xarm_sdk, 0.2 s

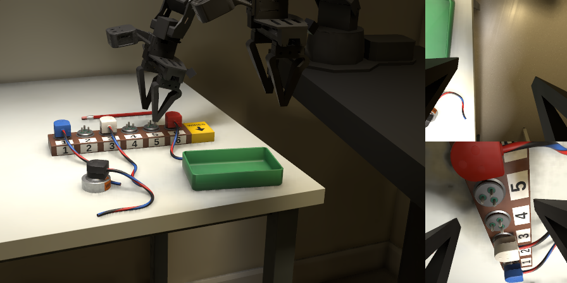R 531 -215 62, 28 1 -96, -13 99 -3, 66. L 405 104 188, -2 4 -100, 3 100 4, 66. Camera 698 930 451, -23 -90 -36, -97 23 3
right.set_servo_cartesian([531.4, -215.2, 61.6, -178.4, 16.1, -171.9])
right.set_gripper_position(850)
left.set_servo_cartesian([405.0, 103.5, 188.1, 177.7, -1.1, 178.4])
left.set_gripper_position(850)

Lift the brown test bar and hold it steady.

right.set_servo_cartesian([531.6, -214.7, 53.8, -179.0, 16.9, -173.7])
left.set_servo_cartesian([405.0, 103.5, 188.2, 177.6, -1.2, 178.4])
